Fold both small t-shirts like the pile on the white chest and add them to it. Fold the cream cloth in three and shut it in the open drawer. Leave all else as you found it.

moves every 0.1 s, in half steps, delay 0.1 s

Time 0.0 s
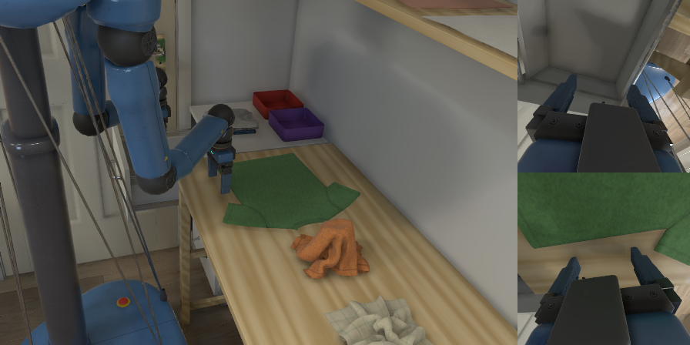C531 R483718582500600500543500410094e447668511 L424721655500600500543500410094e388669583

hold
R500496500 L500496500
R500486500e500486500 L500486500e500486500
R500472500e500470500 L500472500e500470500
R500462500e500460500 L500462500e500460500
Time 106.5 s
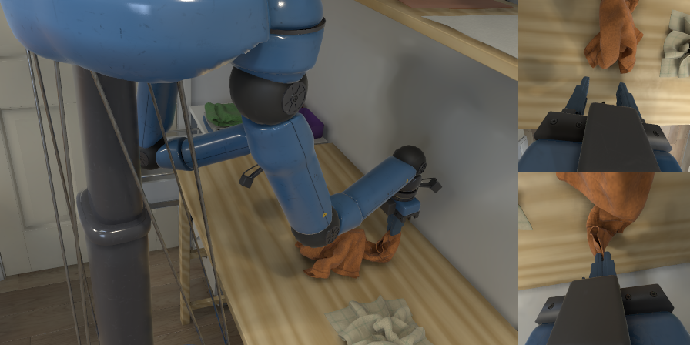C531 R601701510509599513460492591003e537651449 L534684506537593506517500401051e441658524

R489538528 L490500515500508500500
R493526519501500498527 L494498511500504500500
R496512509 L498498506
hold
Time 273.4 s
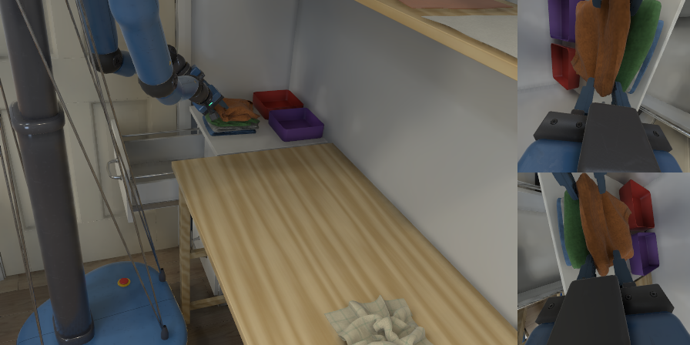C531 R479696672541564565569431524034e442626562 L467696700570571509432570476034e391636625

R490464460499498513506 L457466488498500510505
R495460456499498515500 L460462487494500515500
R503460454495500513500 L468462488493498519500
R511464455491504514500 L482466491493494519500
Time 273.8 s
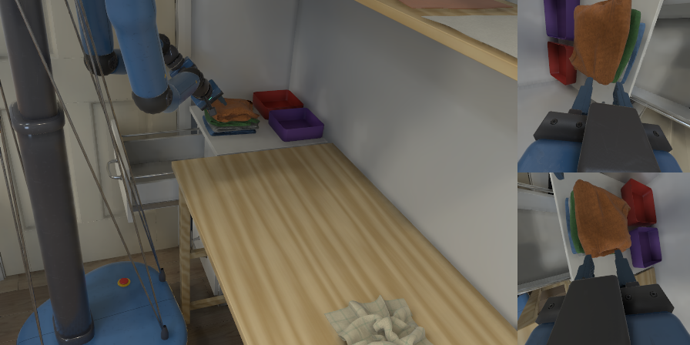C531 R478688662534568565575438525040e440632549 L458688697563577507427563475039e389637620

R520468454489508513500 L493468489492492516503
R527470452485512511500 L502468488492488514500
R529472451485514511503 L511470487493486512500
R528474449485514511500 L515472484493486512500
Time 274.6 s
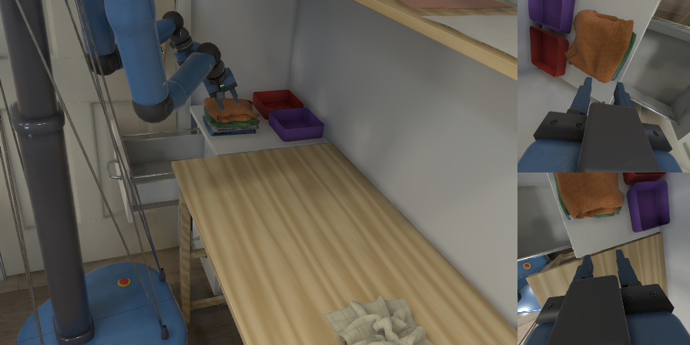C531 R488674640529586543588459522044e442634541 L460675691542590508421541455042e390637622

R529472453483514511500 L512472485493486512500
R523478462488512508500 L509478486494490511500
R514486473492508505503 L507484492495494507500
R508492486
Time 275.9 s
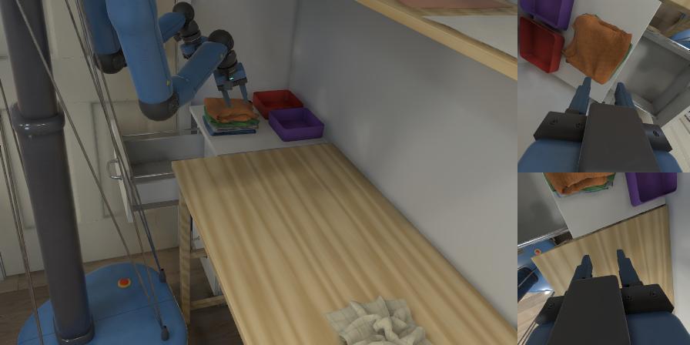C531 R494669629525592529593469517047e445633542 L463669687533594506423531445045e394636625

B500460500
B500451500
B500446500
B500445500
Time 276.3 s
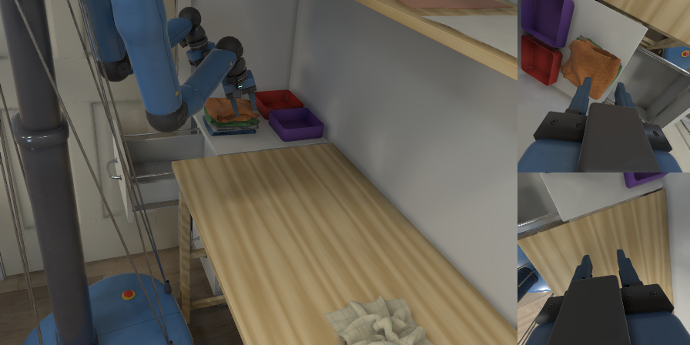C531 R503669611525592529594469517047e452633527 L472669669533594507423531445045e402636609

B500448500
B500453500
B500459500
B500468500
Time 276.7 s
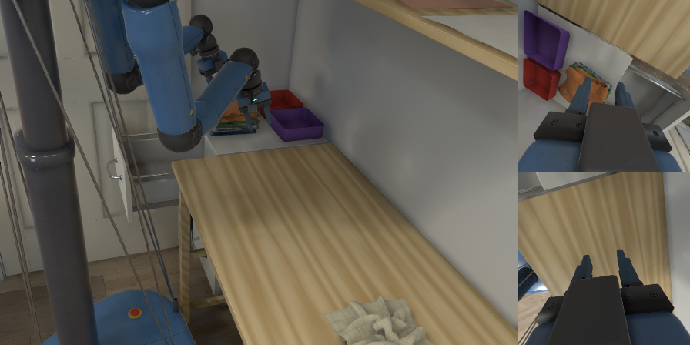C531 R513668589525592529594469517047e463633505 L482669648533594507423531445045e412636588

B500478500
B500490500
B500495498
B501489494
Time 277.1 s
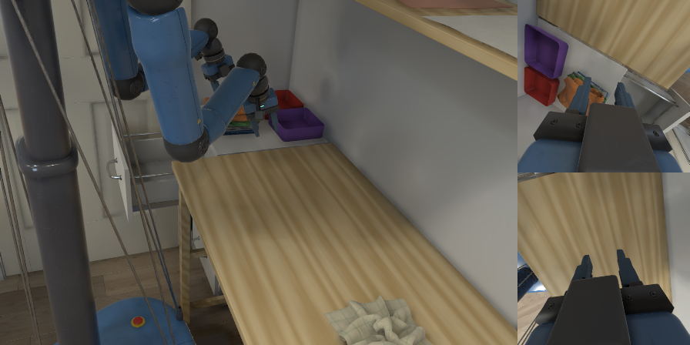C531 R517668581525592530594469517047e467633496 L486668640533594507423531445045e416636578

B502478490
B503467486
B503457482
B503449478
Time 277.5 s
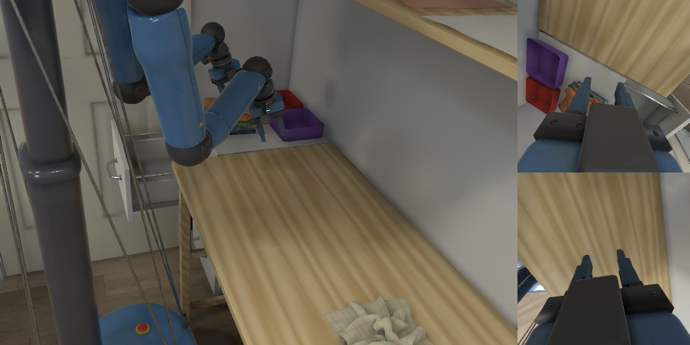C531 R523669571526592527594469514047e471633487 L495670630534594505421531447045e422636571

B504445476
B504442475
B504439473
B503439473
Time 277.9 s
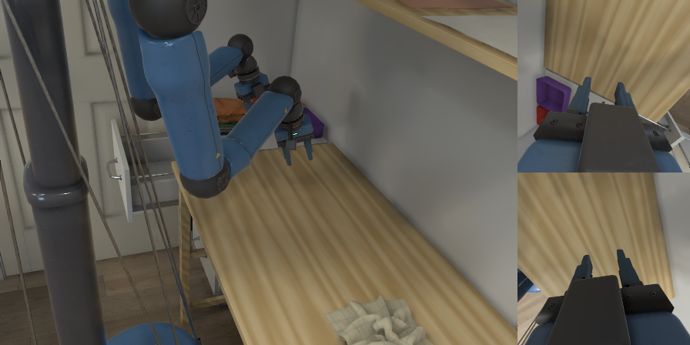C531 R540669538528592526595469507047e481633461 L516669600534594503417531454045e438636549

B504440473
B504442474
B504445475
B503450478
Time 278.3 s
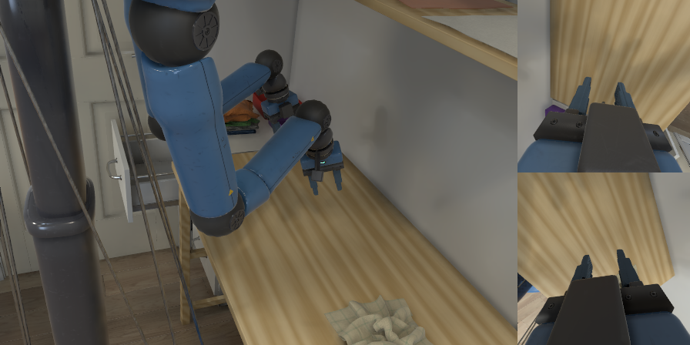C531 R555669504530592524595469499047e489633432 L536669567534594500413531461045e454636523

B503458481
B502467485
B502476489
B501485493
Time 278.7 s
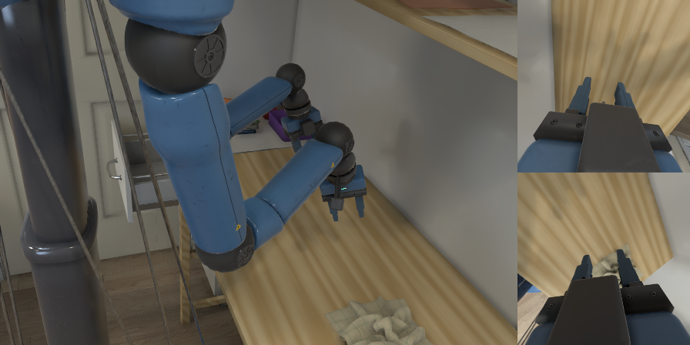C531 R563668480531592522595469493047e493633410 L547669544534594499411531466045e464636503

hold
hold
hold
hold
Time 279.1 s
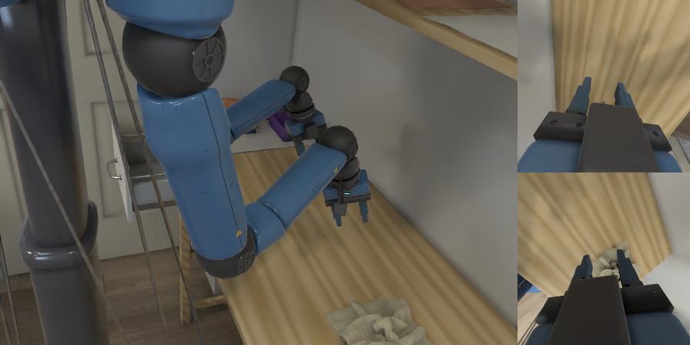C531 R563669477532592522595469493047e494633406 L548669542534594498411531467045e466636499

hold
hold
hold
hold
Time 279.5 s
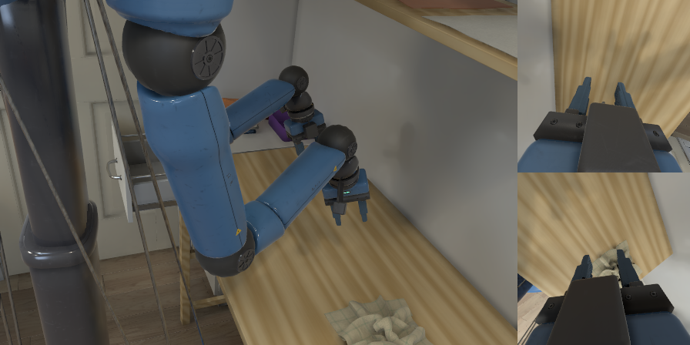C531 R563669478532592522595469493047e494633407 L548669542534594498411531466045e466636499

hold
hold
R504502484499506504500 L503502482499494502500
R510506463500514506500 L506504455498486506500
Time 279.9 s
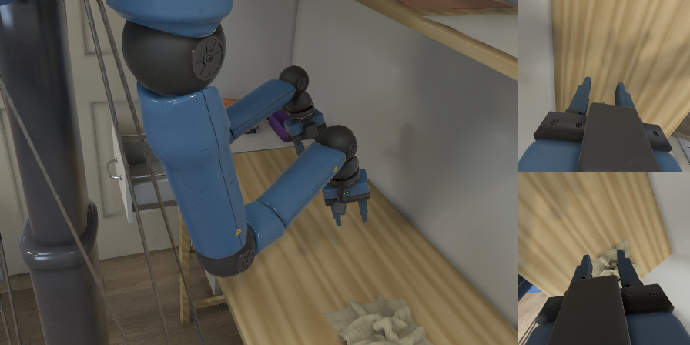C531 R563669477531593521595470492047e494633406 L548669542534594498411531466045e466636499

R512508445499522508500 L508508433497480507500
R515508433498528512500 L510508418496478509500
R516510429497528514500 L512508412496476511500
R516512429498528512500 L511510414496474511500
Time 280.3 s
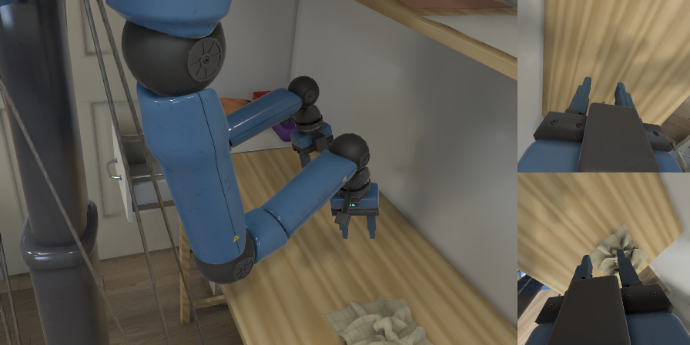C531 R566670465527595515594477475047e494634403 L550671526527596501416524452045e463636496

R515512431498530512500 L510512416496474511500
R515510433497530514500 L510512416494474511500
R517510432497528514500 L511510414494474511500
R518510430498528512500 L510510412496474511500
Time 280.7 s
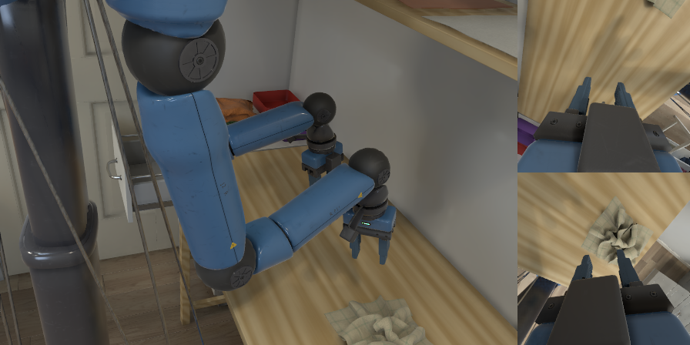C531 R570673449520598508588486455047e494634400 L553673507519598503426516435045e465636495

R516510429498528512500 L512508412496474509500
R514510430497528514500 L512508412494476511500
R515510433497530514500 L512508412494476511500
R515510433498530512500 L511510414494474511500
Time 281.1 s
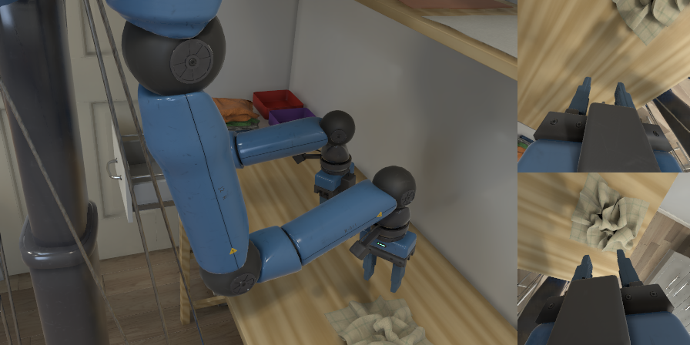C531 R573675433511599503577494437047e496634397 L555675487510599503439508421045e471636493

R515508431498528512500 L511510414494474511500
R514508435498526512500 L510508416496476511500
R513508449498522510500 L508506434497480507500
R507506464497516507500 L504504455496486505500
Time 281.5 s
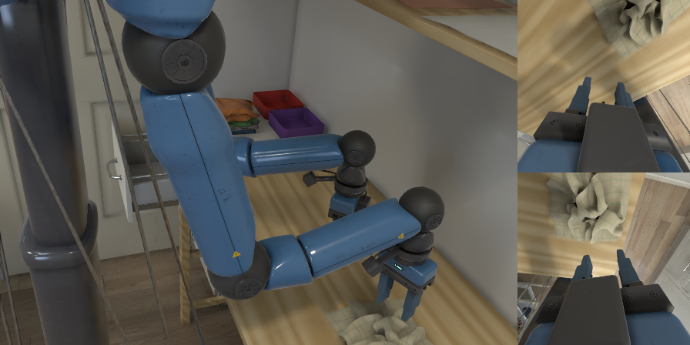C531 R577678419502600501562499422047e500634395 L558678468502600501455502411045e480634488

R504500484 L501502479
R501498498 L500500496
hold
hold
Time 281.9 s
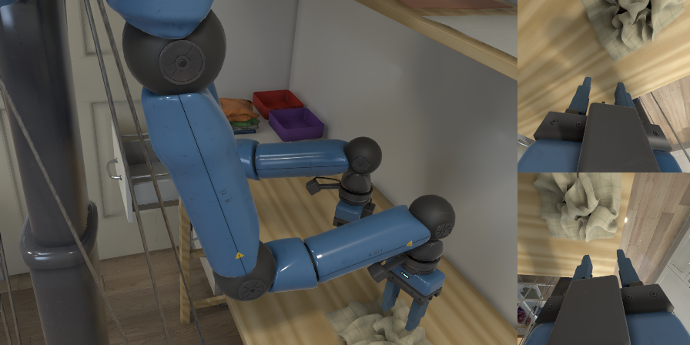C531 R577678415500600500558500419047e502633394 L558678464500600500459500409045e482633486

R499506497500492500500 L501504498500504500500
R500514496500484500500 L502512494501508498500
R499518497501476498500 L501518492501514498500
R497520497501470498500 L497522490502516501500
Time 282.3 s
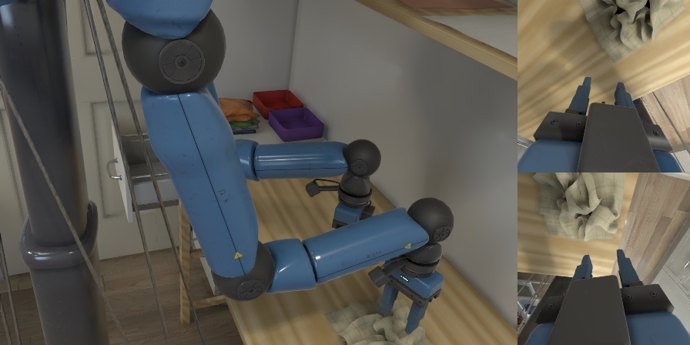C531 R577680415500600500565500424047e501633394 L558680463501600500455500411045e482633486

R497524497501468498500 L499522491500518500500
R497524497499468497497 L499524491501518498500
R498524495498468499500 L499524491501518498500
R498524495500468500500 L499524491501518498500
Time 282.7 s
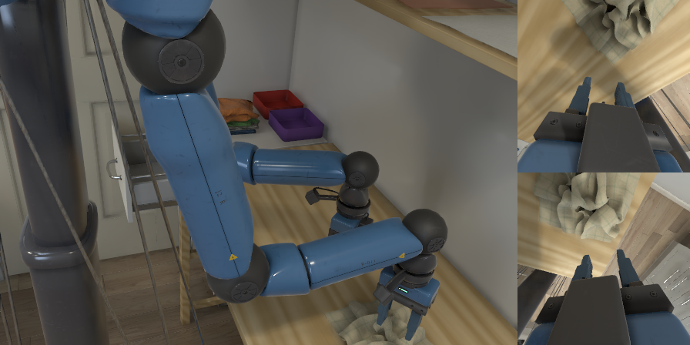C531 R577685414501600500582499443047e499634394 L558686461501600501443501418045e482633486

R498524495501468498500 L501524492501518498500
R497522497499468497500 L499524491501518498500
R497522497499468497500 L500522489501518498500
R497524497501466498500 L499522491502518501500
